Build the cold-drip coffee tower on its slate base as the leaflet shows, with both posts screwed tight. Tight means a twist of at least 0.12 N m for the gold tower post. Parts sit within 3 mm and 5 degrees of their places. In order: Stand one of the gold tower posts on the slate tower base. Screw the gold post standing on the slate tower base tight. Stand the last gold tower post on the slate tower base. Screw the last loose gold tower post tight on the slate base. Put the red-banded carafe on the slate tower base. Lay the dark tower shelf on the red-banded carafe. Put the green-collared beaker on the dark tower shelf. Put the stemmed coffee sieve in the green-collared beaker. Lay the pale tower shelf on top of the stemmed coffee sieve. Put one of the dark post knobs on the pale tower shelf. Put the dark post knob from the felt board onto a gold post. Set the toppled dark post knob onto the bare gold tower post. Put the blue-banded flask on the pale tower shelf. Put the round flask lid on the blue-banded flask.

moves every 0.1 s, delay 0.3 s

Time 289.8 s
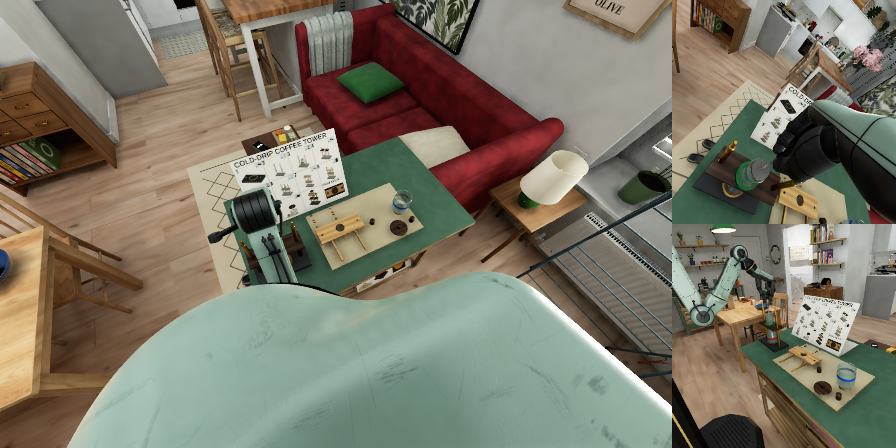C559 R450659346501600500462500593003t519543648i530565650m508567650r487552567e489662264

R500500500m500497499r500499502
R501503500501500501500
R501505501
R501505501501500501500
R500505500
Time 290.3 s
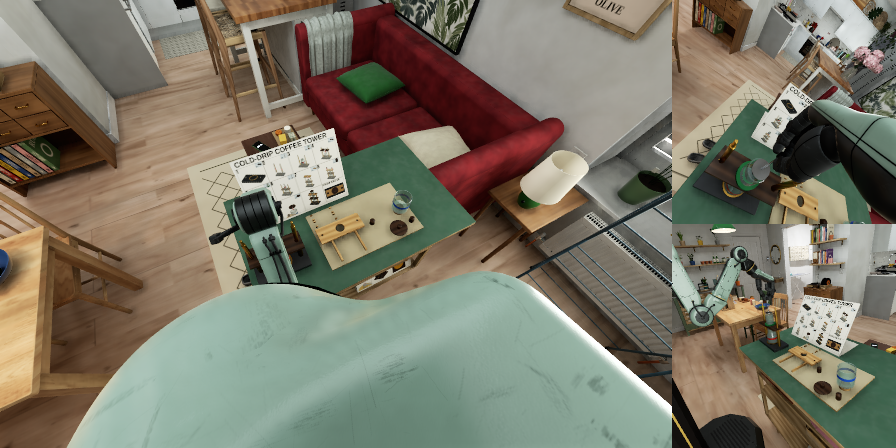C559 R450659346500600501462499592004t519543649i531565650m508567650r487550570e489662263

R500506500
R500505500
R500504500
R500504500
hold
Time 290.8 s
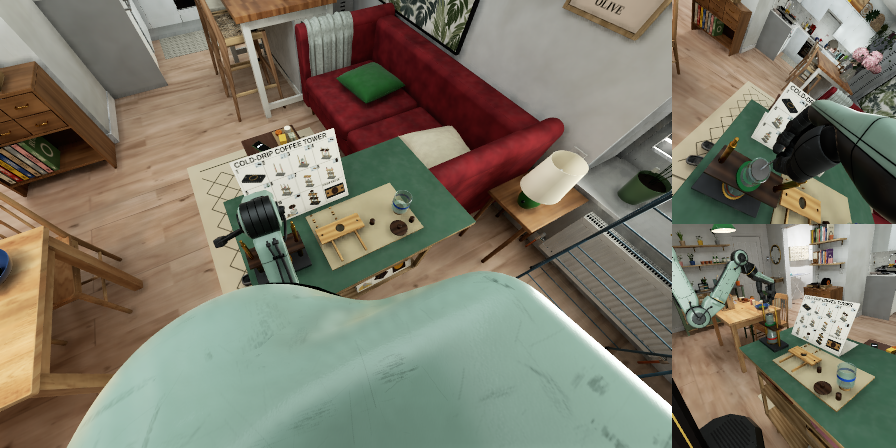C559 R450662346500600502462498592004t519543649i531565650m508567651r487550570e491663260

hold
hold
R500508500
R500516499
R500520499
R500520499
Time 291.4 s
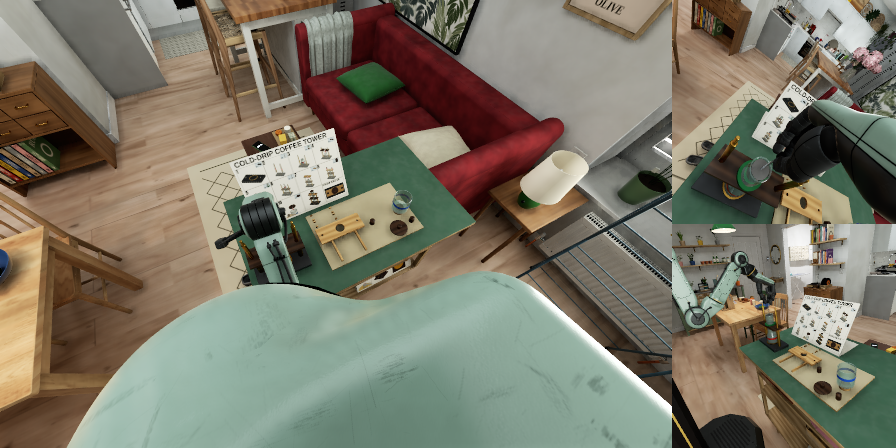C559 R450664347500600502462498592004t519543649i531565650m508567651r487550570e491663258

R500521499
R500521500
R500518500501500499500
R500514500
R500510500
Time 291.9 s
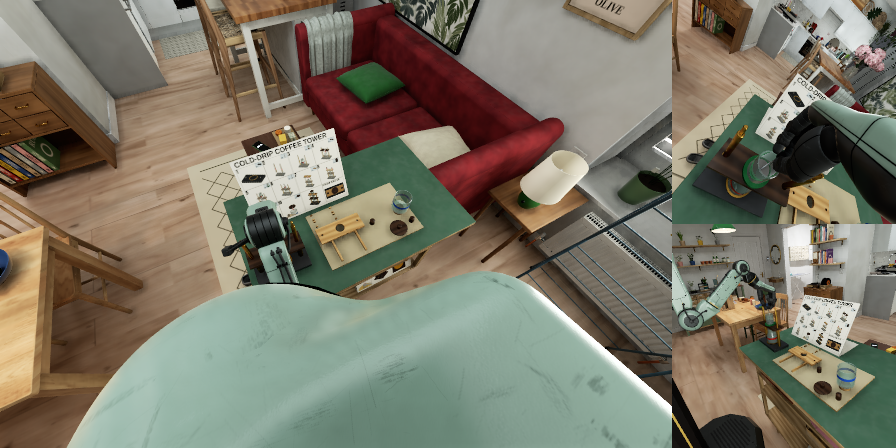C559 R450675346500600502462498592004t519543649i531565650m508567651r487550570e494664251

R500507500
R500503500
hold
hold
Rt499504499
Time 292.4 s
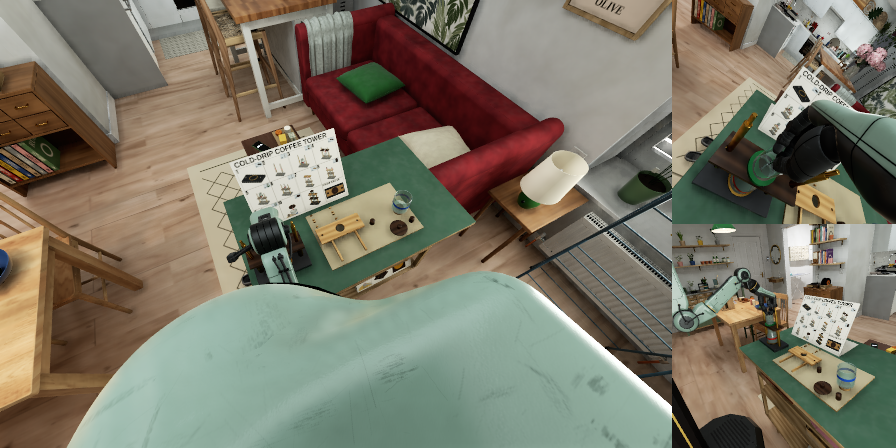C559 R450681346501600502461498592004t519543649i531565650m508567650r487550570e495664248

Rt500501500i500499500m500499500
Rt500499500i500501500m500501500
hold
Rt500499500i500502500m500502500
Rt500498500i500502500m500502500
Rt500496500i500504500m500504500
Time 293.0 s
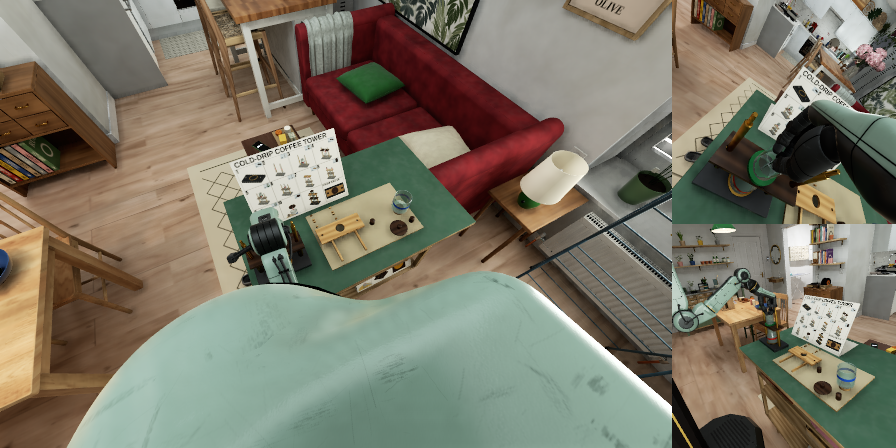C559 R450681346501600503462498592005t519542649i531566650m508567650r487550570e495664248

Rt500492500i500509500m500509500r500499503
R500501500t500492500i500511500m500510500r500499506
Rt500491501i500510501m500509501r500499506
R500501500i500509501m500507501r500499505
R499497500499500500500t500495501i501507502m500503501r500499504
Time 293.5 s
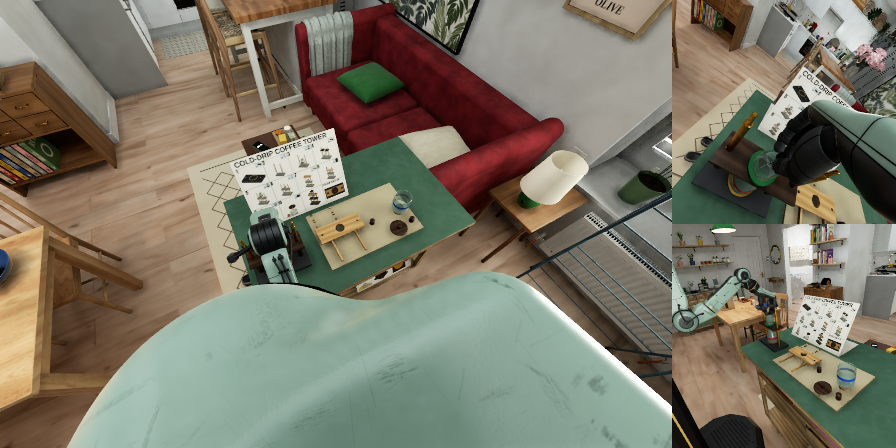C559 R450681346501600503462498592013t519540648i530571648m508573649r487549573e495664248

R499493500t500499500i501504501
R500487500t501506499i500497500m500497499r500500499
R500485499t501509498i499495499m500496499r500500496
R500491500t500499500i500499500m500499500r500500501
R500497500t499497501i500499500m500498501
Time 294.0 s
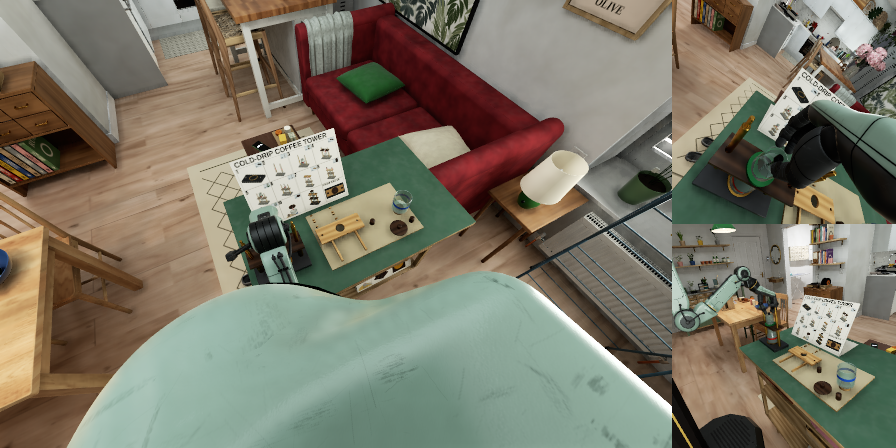C559 R450678346500600502462498592022t520537648i531578650m508578650r487548579e495664250

Rt500498501i500501500m500501500r500500502
Rt500498501m500500501r500500501
R501499501t500499500i500499500m501500500
R504492506t500492501i501506501m500506501
R508483513t500479501i501520502m500520501
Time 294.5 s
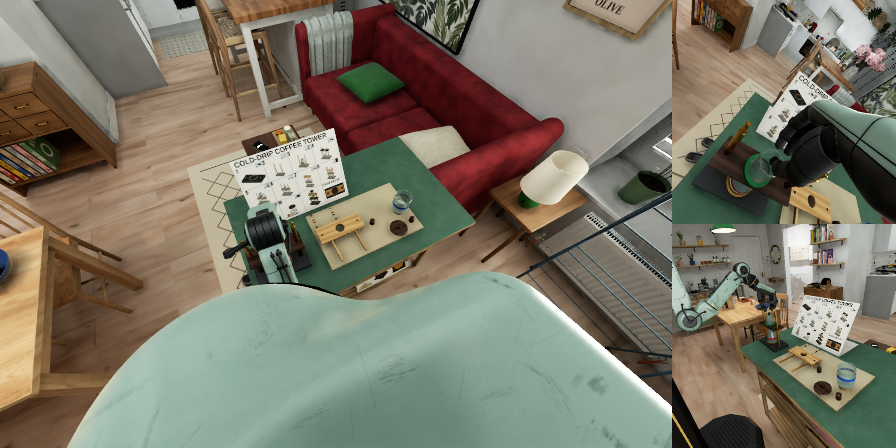C559 R450675346501600502462498592019t520538648i530576649m508576650r487548579e494664251

R513476520t500472500i500527501m500528500
R517472525500499500500t500477499i500522499m500522499
R521475527499498500500
R525481527
R527491525500499500500
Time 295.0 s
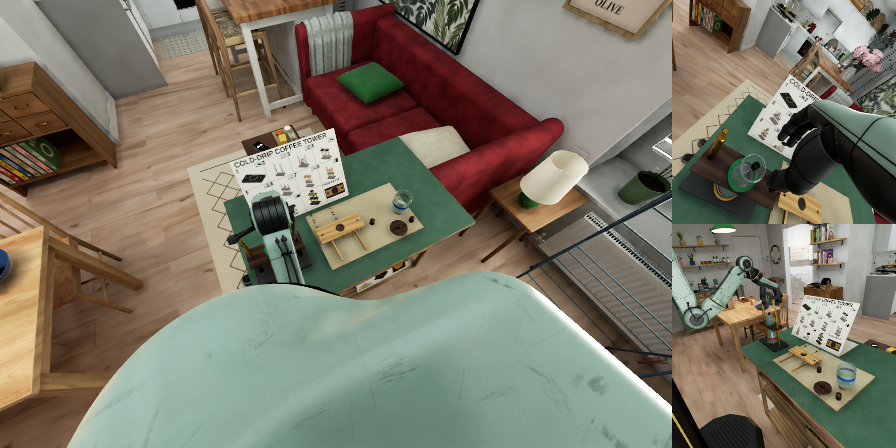C559 R456665354500600502461498592071t519511649i531601651m508602650r487548580e491662263

R528502522500499500500
R531515520500499500500
R533526519500499499500
R532534516
R530538514500500500500
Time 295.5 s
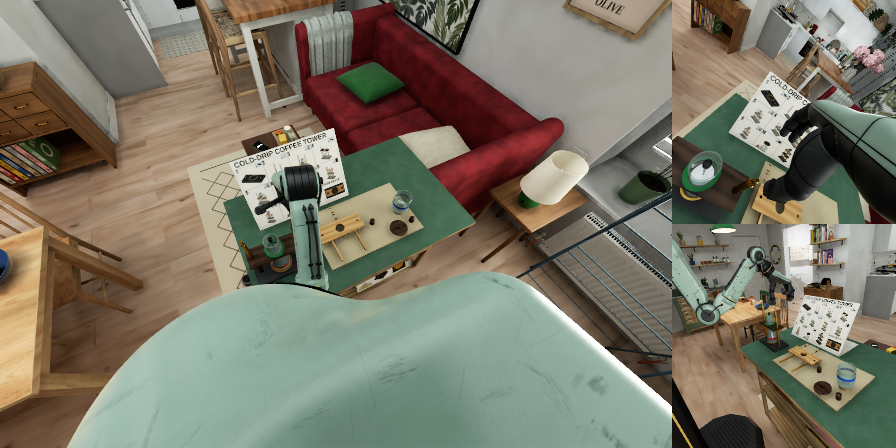C559 R469662367500600501459499591080t519506648i531605650m508606650r487548580e492660275

R529540512500499500500
R527541511
R526543510
R525544509
R525544509
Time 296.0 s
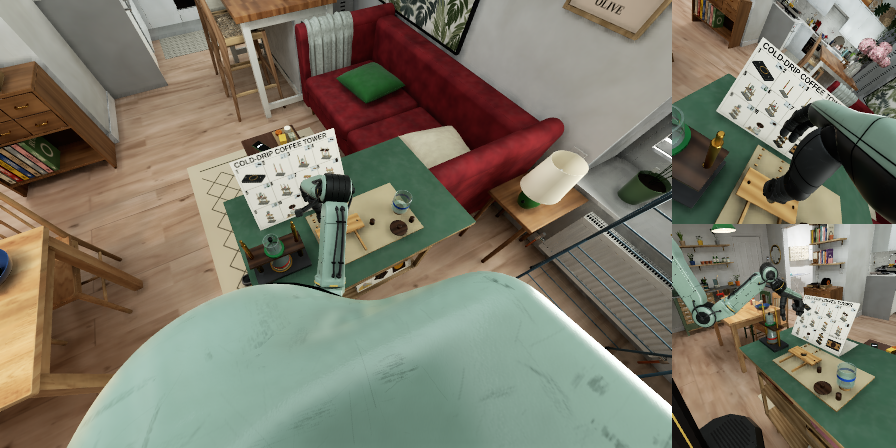C559 R488684376500600500457500590080t519506648i531605650m508606650r487548580e498660273

R523543509501499500500
R521540509
R518534507
R513525505
R509517504
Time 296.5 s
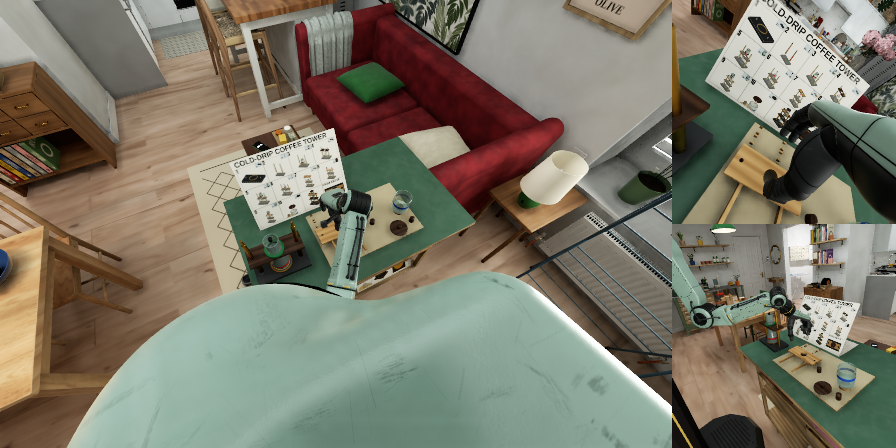C559 R500706381499600499456500590080t519506648i531605650m508606650r487548580e501660273

R504509502
hold
hold
hold
R500508500
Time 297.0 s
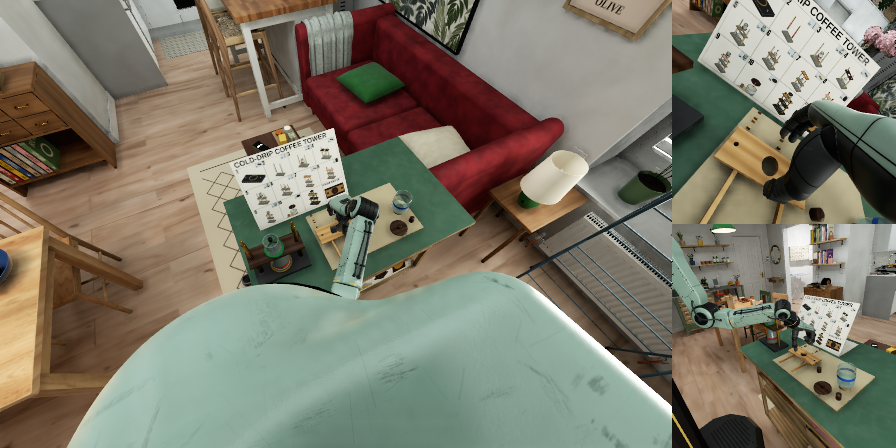C559 R506716383500600500456500590080t519506648i531605650m508606650r487548580e503659275

R500517499500499499500
R500519499
R500517500500500500500
R500514500
R500512500
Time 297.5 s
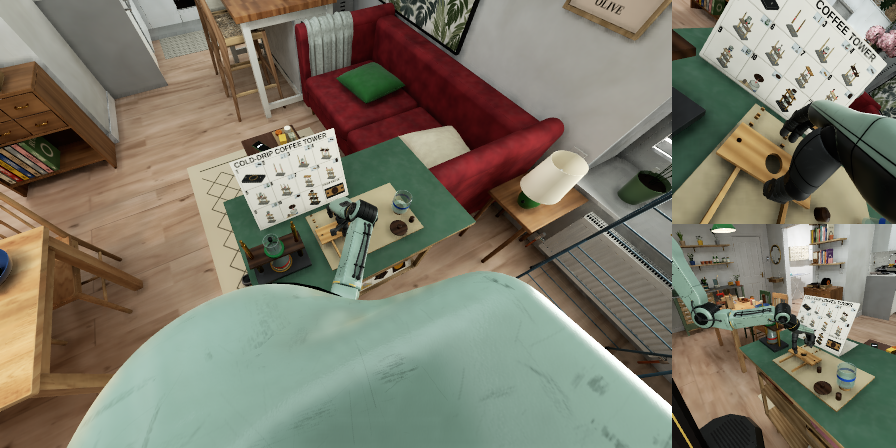C559 R506721383501600500455500589080t519506648i531605650m508606650r487548580e503660275

R500511500
R500509500
R500505500
hold
hold
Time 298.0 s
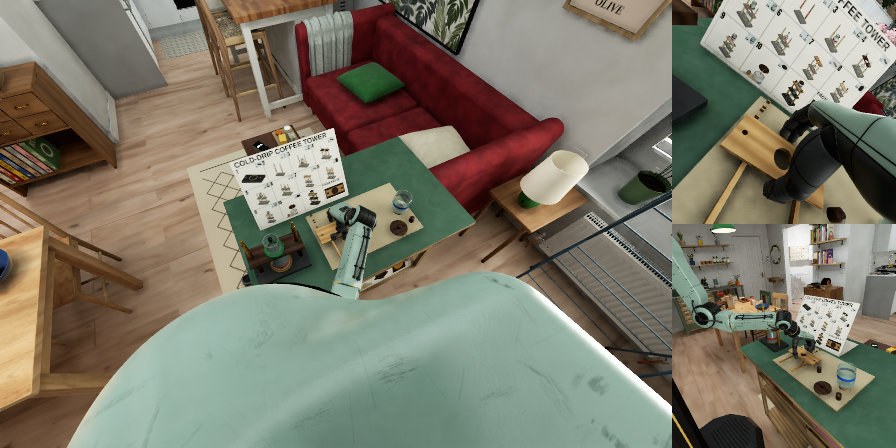C559 R506729383500600500455500589080t519506648i531605650m508606650r487548580e503659276

Rt500504500i500497500m500498500
Rt500508500i500494500m500495500
Ri500494500
Rt500506500i500494500m500495500
Rt500500501i500499500m500495500
Rt500504500i499498500m500499500
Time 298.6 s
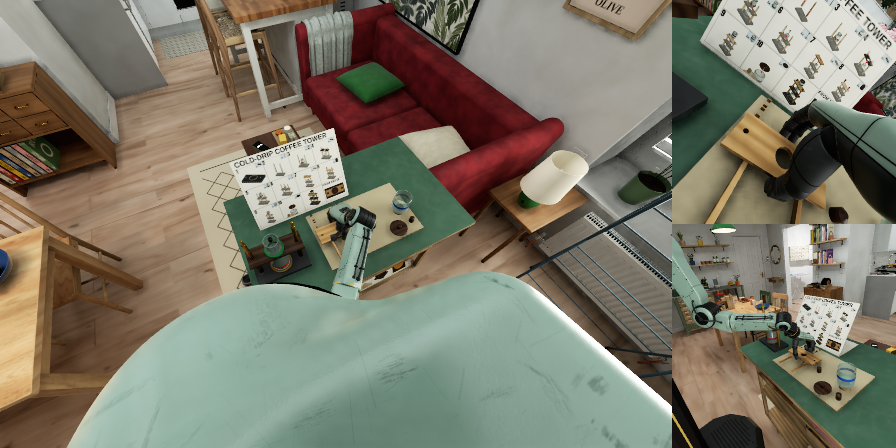C559 R506729383500600500455500589071t520511648i531601650m508602650r487548580e503659276

Rt501514499i499494500m500496499r500501497
Rt501524498i499490500m500492499r500500496
Rt501525497i499488499m500489498
Ri499486499m500488498r500500496
hold
Rt502524497r500500497
Rm499488498r500501497
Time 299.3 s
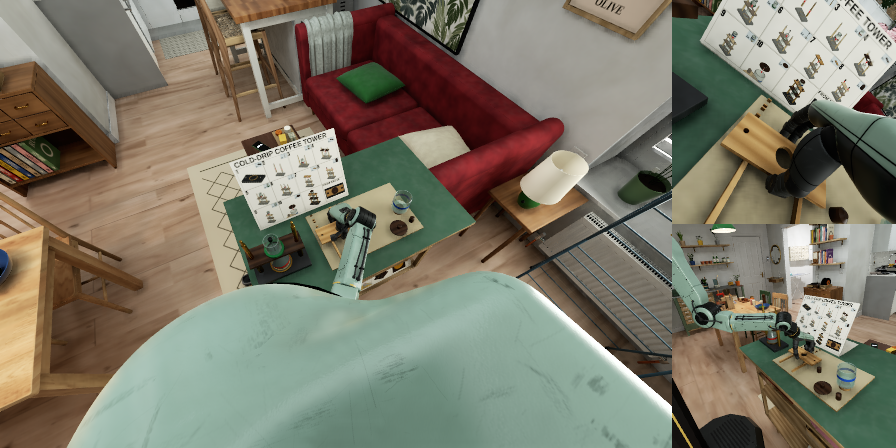C559 R506729383500600500455500589066t519514649i531600650m508600650r487548576e503659276

R500498500
R500491500r500501497
R500482500
R500475500r500501497
R498469500
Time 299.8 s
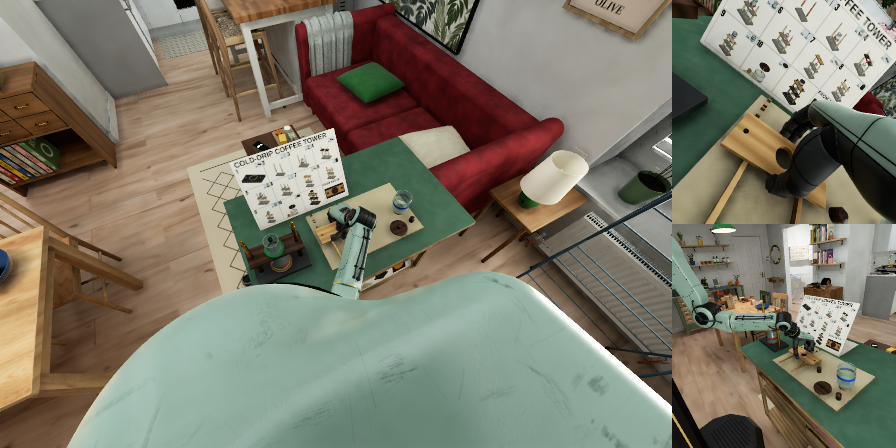C559 R506729383500600500455500589066t519514649i531599650m508600650r487549571e503659275

R495461500
R491455500r500501499
R484452499
R478452499
R474453498
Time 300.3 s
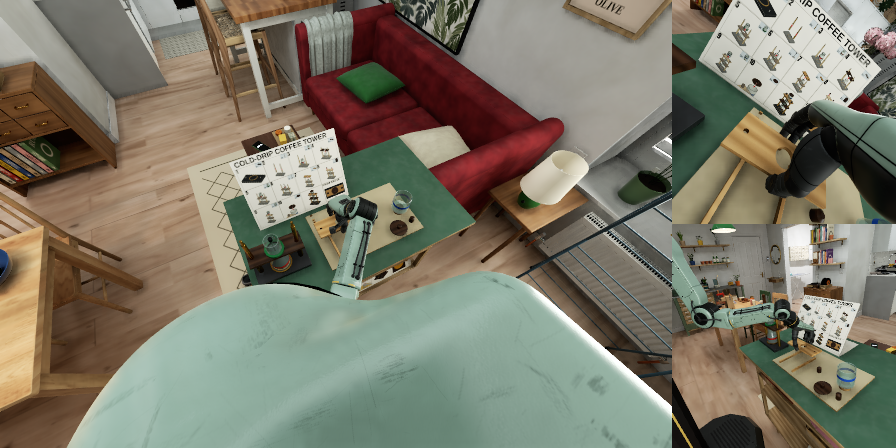C559 R504711383500600501455500590066t519514649i531599650m508600650r487551568e502660275

R470456497499500500500
R466458496
R463460493
R461463490
R460466487500501500500
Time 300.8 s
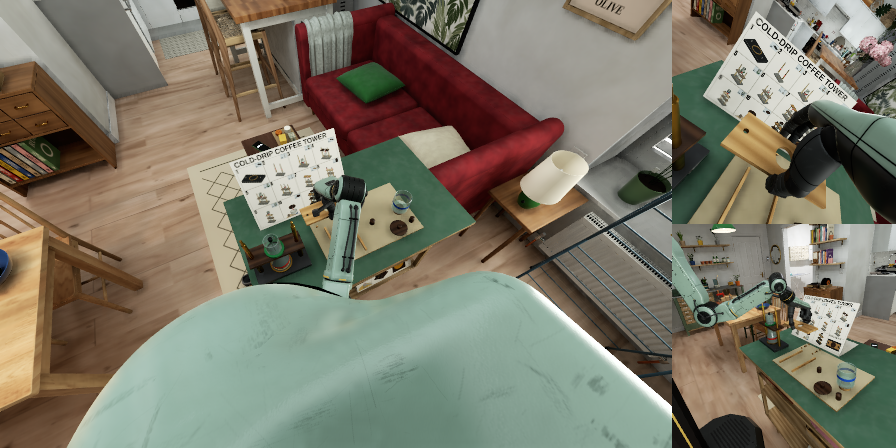C559 R491686382501600500456500590066t519514649i531599650m508600650r487551567e499659277

R460469482
R460471478
R461475474
R462478470
R465483467
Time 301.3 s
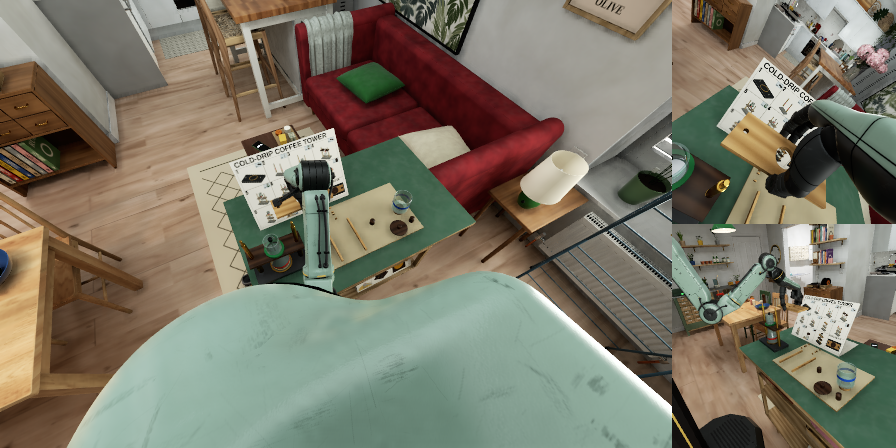C559 R469666374501600501457500590066t519514649i531599650m508600650r487551567e492659279

R469487466
R476492470
R483497476
R490505485
R495511493
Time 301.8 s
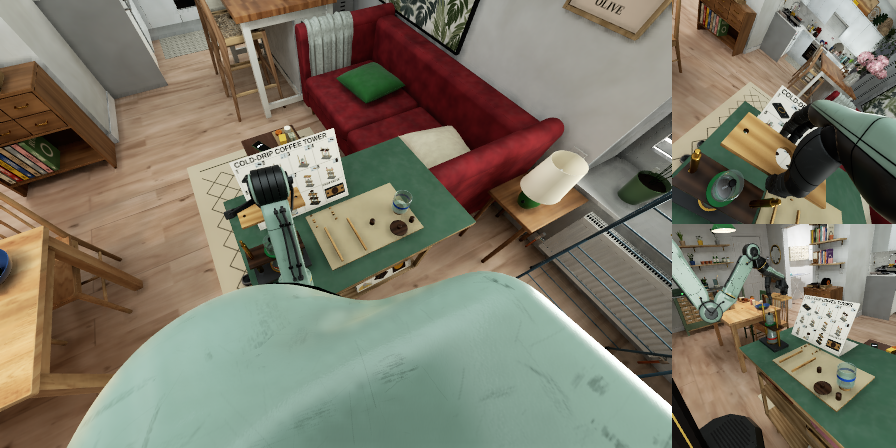C559 R450656357501600501457499590066t519514649i531599650m508600650r487551567e486660273

R499508498
hold
R500500500
hold
R500501499
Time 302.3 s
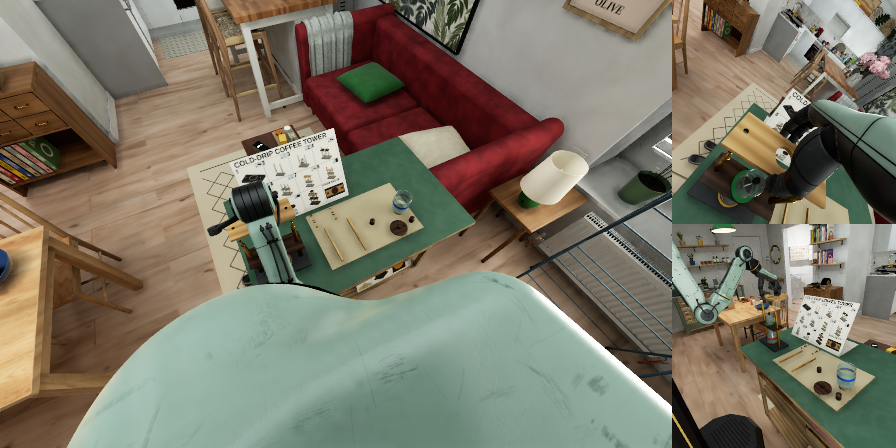C559 R446659351501600501457500590066t519514649i531599650m508600650r487551567e487661269

R502504495499501501500
R504508491
R505510488500501500500
R505510488
R504510492
R502510497
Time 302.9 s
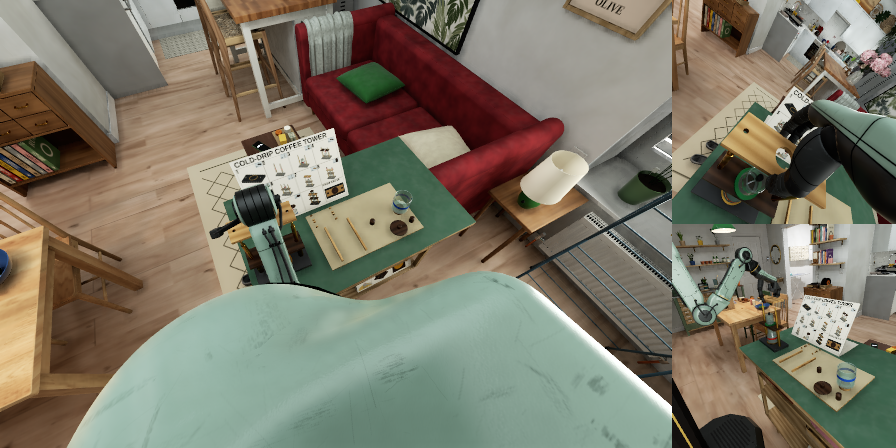C559 R447661348500600499458501591066t519514649i531599650m508600650r487551567e489662263

R500506499
R500502500
hold
hold
hold
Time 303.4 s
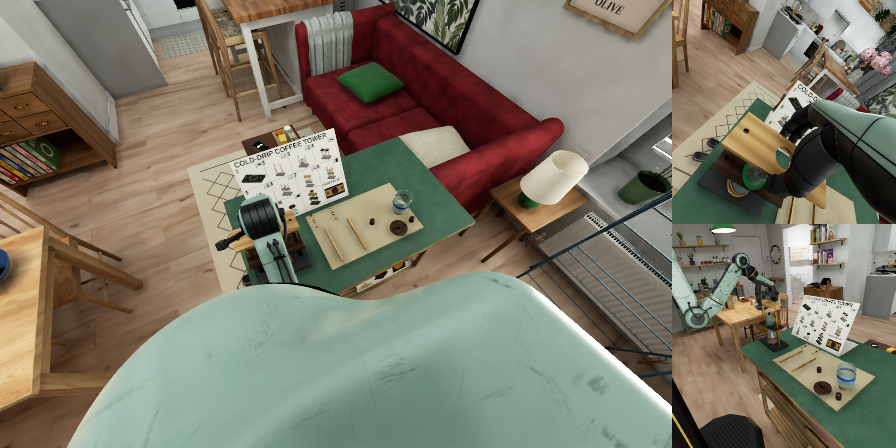C559 R449666345500600500458500591066t519514649i531599650m508600650r487551567e491663259

R500501500
R500503500
R501504500
R501503500
R500503500
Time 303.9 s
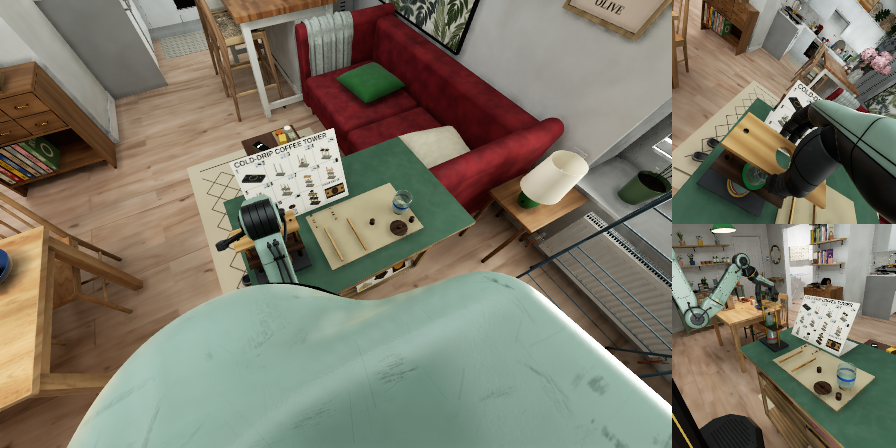C559 R449667345500600500458500591066t519514649i531599650m508600650r487551567e491663258

R500504499
R500506499
R500500500500500500500
hold
hold
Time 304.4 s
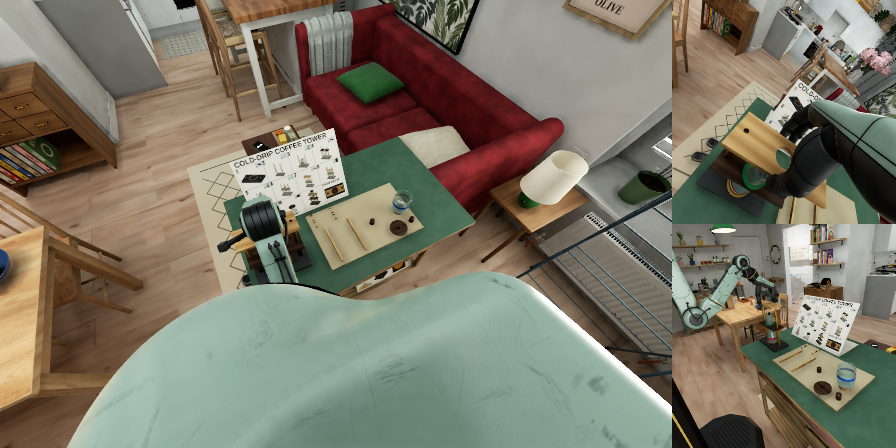C559 R449668346500600500458500591066t519514649i531599650m508600650r487551567e491663258

hold
hold
hold
R500493499
R500489499
R500495499
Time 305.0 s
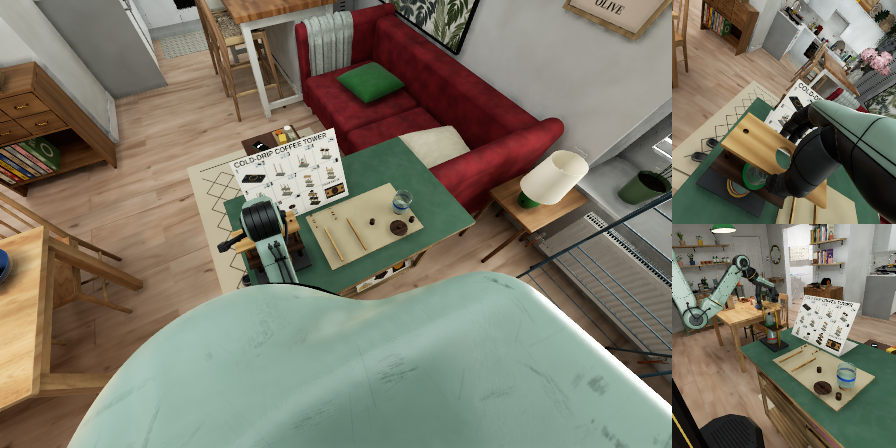C559 R449668346500600500458500591066t519514649i531599650m508600650r487551567e492663257

R500502500
R500503500
hold
Rt500524496i500487499
hold
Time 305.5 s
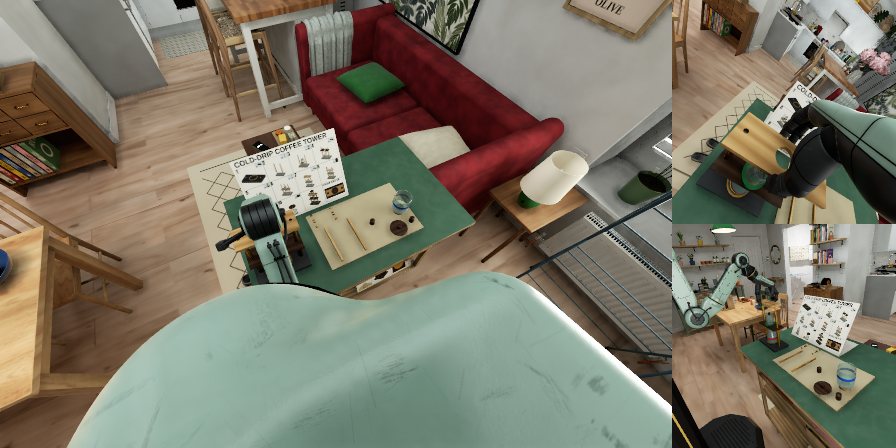C559 R449666345500600500458500591066t519514649i531599650m508600650r487551567e491663258

R500500500
R500502501
R500503501
R500503501
R500503500t502524497
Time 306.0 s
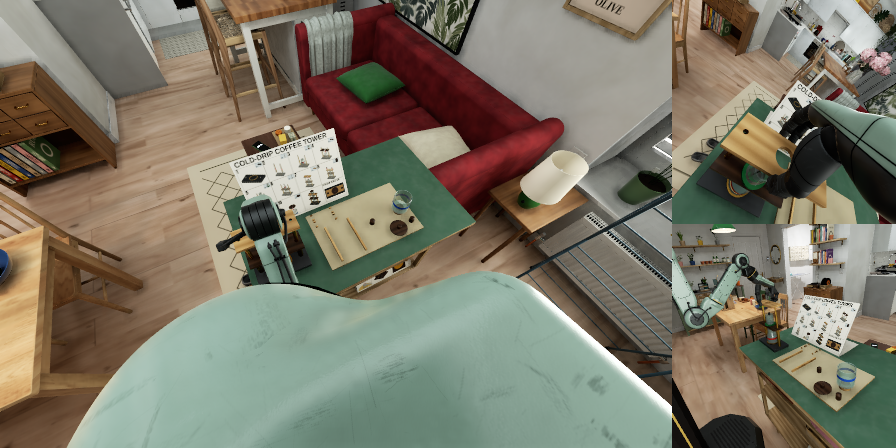C559 R449666345500600500458500591066t518514648i531599650m508600650r487551567e491663258

R500504500
R500504500
R500504500
R500505500
R499505500
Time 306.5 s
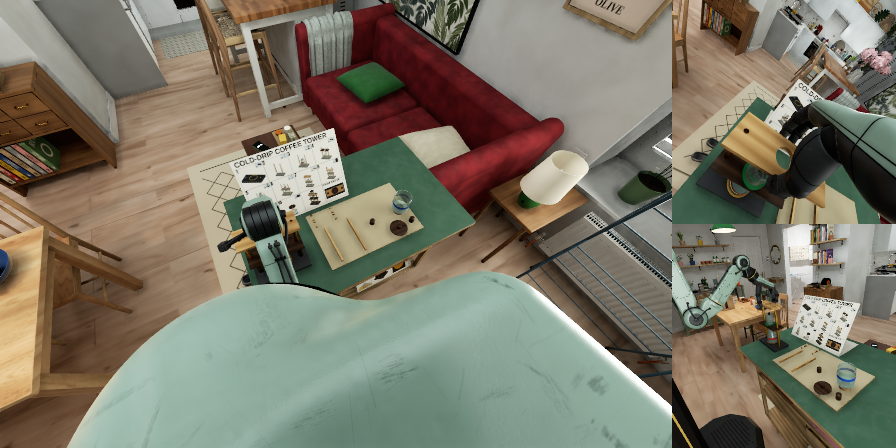C559 R449668346500600500458500591066t518514648i531599650m508600650r487551567e492663257

R500505500
R500505500
R500506500t503524497i499487499
R500505500
R500504500
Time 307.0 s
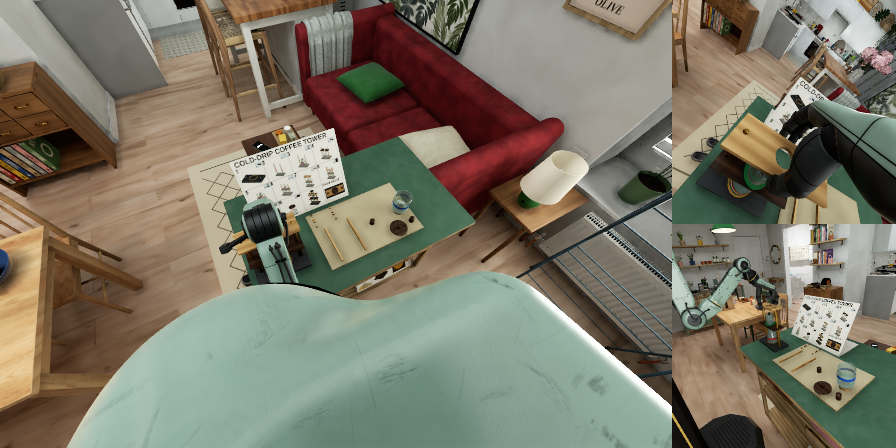C559 R449671346500600500458500591066t519514648i531599650m508600650r487551567e492663256

hold
hold
Rt502519498i499490499m500492499
Rt500506500i500497500m500497500
Rt500499500i500501500m500501500
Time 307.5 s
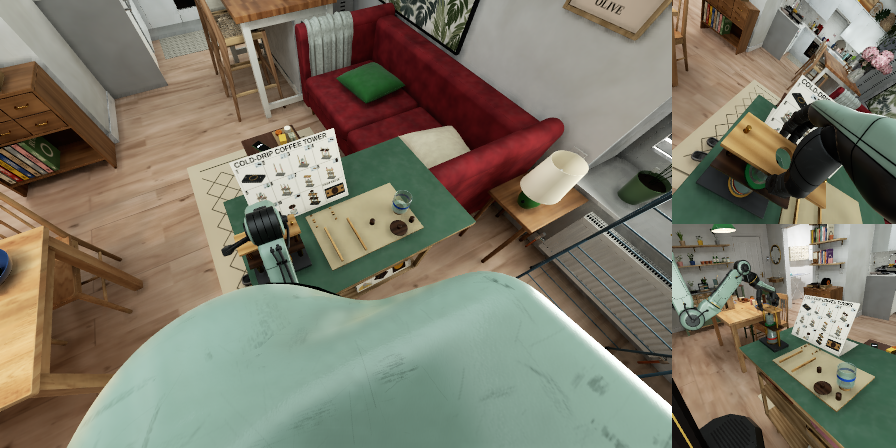C559 R449673346500600500458500591068t519513649i531600650m508600650r487551567e493663254

hold
R500501499i500501500m500501500
Rt500499500i500501500m500501500
Rt500497500i500503500m500503500
R500500500t500493500i500506500m500506500r500499504
Rt500495500r500497507
Ri500502500m500502500r500497508
R500499500m500499500r500499507
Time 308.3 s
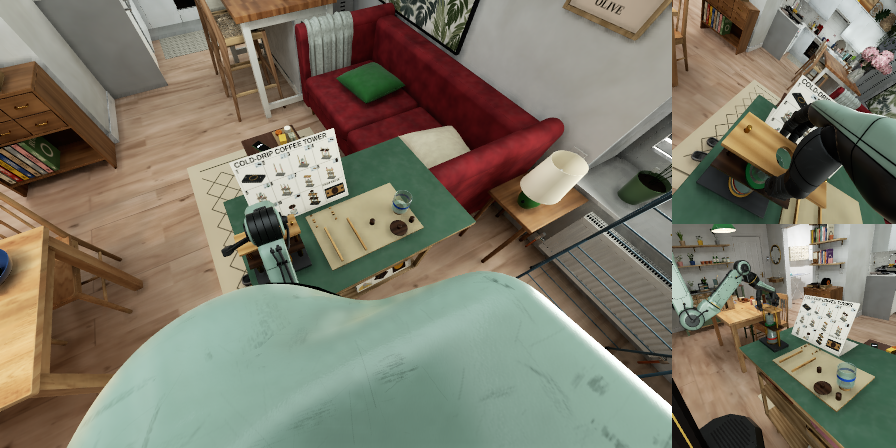C559 R449673346500600500458500591076t519509649i531604650m508604650r487551568e493663254

R500494500r500500505
R500488500i500499500
R500483501r500500502
R500483500t500501500
R500489500
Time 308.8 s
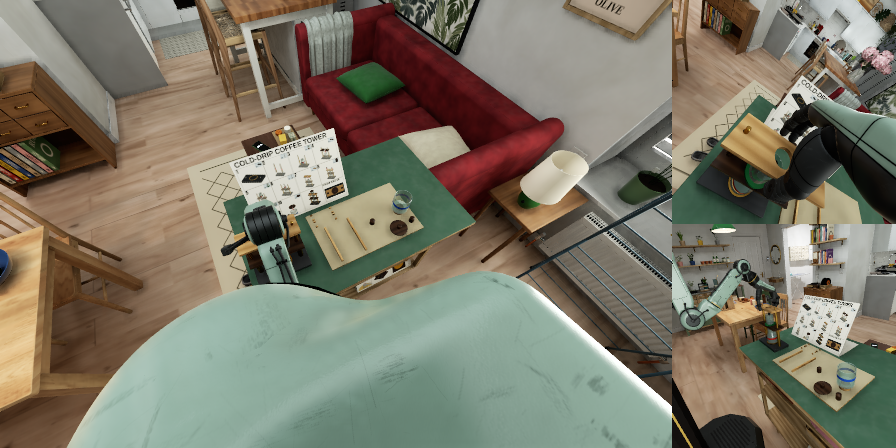C559 R449671346500600500458500591081t519506649i531606650m508606650r487548578e492663256

hold
hold
hold
R510497504t500504500i500496500m500497500
R521494510t500508500i500493500m500493500
R531493515t500510500i500490500m500490500
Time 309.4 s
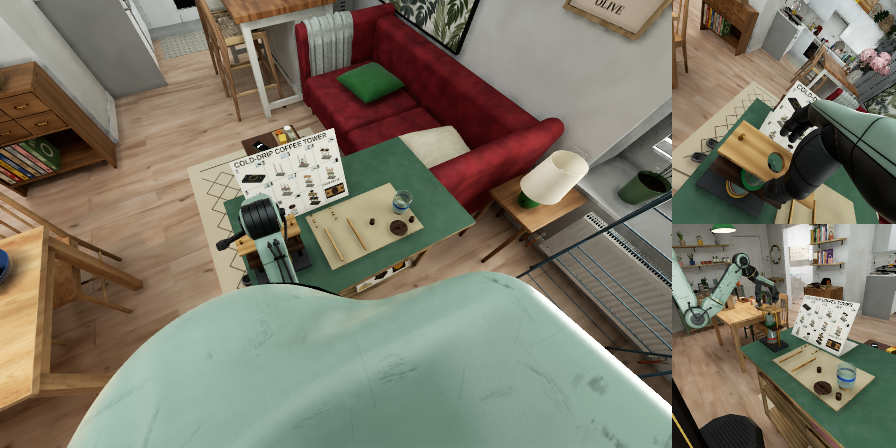C559 R449666346500600500458500591080t519507648i531606650m508606650r487548579e491663259

R538494519500501500500t500511500i500489500m500489500
R543498522t500511500i500489500m500489500
R545503523500501500500t500510500i500489500m500489500
R544508523t500509500i500493500m500493500
R543513523t500507500i500495500m500495500
